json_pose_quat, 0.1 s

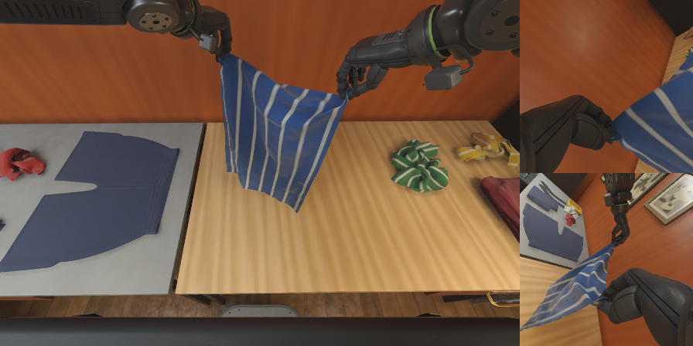R 463 -161 1292, 19 0 -98, 64 76 12, 0, tips 14 39 102, 18 50 106, 6 45 104, -11 42 102, -23 43 92. L 604 82 1291, 33 -1 -95, -82 50 -29, 0, tips 15 -38 103, 19 -49 106, 7 -43 104, -11 -40 102, -23 -42 92. Base. Head 0 54. Camera 127 -1 1524, 58 0 -81, 0 -100 0
{"right": {"position": [0.463, -0.161, 1.292], "rotation": [0.090, 0.345, 0.934, 0.031], "gripper": 0.000, "thumb": [0.014, 0.039, 0.102], "index": [0.018, 0.050, 0.106], "middle": [0.006, 0.045, 0.104], "ring": [-0.011, 0.042, 0.102], "little": [-0.023, 0.043, 0.092]}, "left": {"position": [0.604, 0.082, 1.291], "rotation": [0.141, -0.493, 0.854, -0.086], "gripper": 0.000, "thumb": [0.015, -0.038, 0.103], "index": [0.019, -0.049, 0.106], "middle": [0.007, -0.043, 0.104], "ring": [-0.011, -0.040, 0.102], "little": [-0.023, -0.042, 0.092]}, "base": [0.000, 0.000, 0.000], "head": [-0.001, 0.950]}

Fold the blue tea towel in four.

{"right": {"position": [0.431, -0.161, 1.284], "rotation": [0.066, 0.350, 0.934, 0.022], "thumb": [0.019, 0.071, 0.078], "index": [0.016, 0.024, 0.092], "middle": [0.004, 0.036, 0.099]}, "left": {"position": [0.618, 0.052, 1.284], "rotation": [0.144, -0.425, 0.890, -0.077], "thumb": [0.020, -0.073, 0.077], "index": [0.016, -0.023, 0.093], "middle": [0.004, -0.034, 0.099]}, "head": [-0.002, 0.949]}
